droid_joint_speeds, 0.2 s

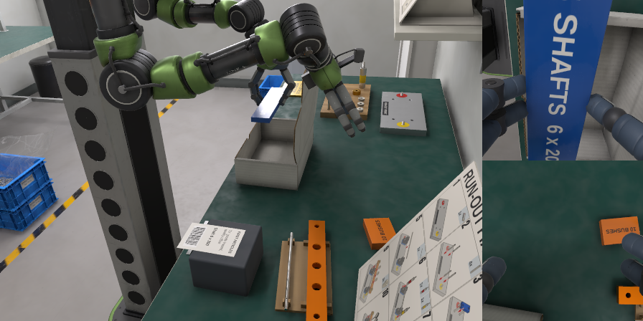R joints -13 -3 112 38 -86 81, 515 -63 1018, 47 7 -88, 26 -96 7, 94, tips 0 -56 146, 12 55 146, -12 55 147. L joints -18 -37 131 -8 -54 -157, 289 145 957, -1 -12 -99, 100 0 0, 45, tips 0 27 145, 12 -34 146, -12 -35 146. Torso joints 776. Base. Camera 573 -914 1417, -30 81 -51, 95 31 -7

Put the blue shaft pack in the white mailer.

[-0.01, 0.00, 0.01, -0.01, 0.00, 0.01, 0.25, 0.000, 0.000, 0.000, 0.000, 0.000, 0.000, 0.000, 0.000, 0.000, 0.01, -0.01, 0.00, 0.01, 0.01, -0.01, 0.76, 0.000, 0.000, 0.000, 0.000, 0.000, 0.000, 0.000, 0.000, 0.000, 0.000, -0.001, -0.185, 0.00]
